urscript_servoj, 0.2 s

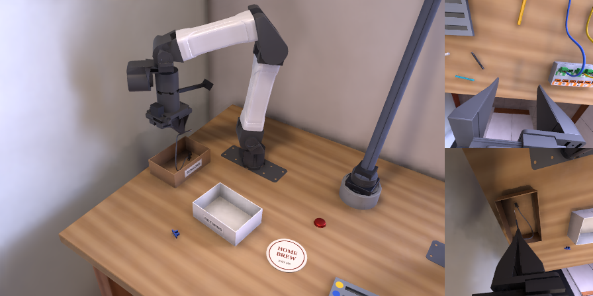R joints -44 -9 113 75 88 -43, 190 -458 119, 4 2 -100, 2 100 2, 0. L joints 2 26 75 80 92 2, 398 294 110, -2 3 -100, 0 100 3, 75. Camera 823 177 737, -63 -49 -61, -62 78 1
servoj([-0.7730, -0.1568, 1.9705, 1.3094, 1.5287, -0.7482]) # right
rq_move(255) # right
servoj([0.0285, 0.4511, 1.3166, 1.3949, 1.6014, 0.0262]) # left
rq_move(0) # left

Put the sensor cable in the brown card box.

servoj([-0.7801, -0.1394, 2.0731, 1.2107, 1.5292, -0.7643]) # right
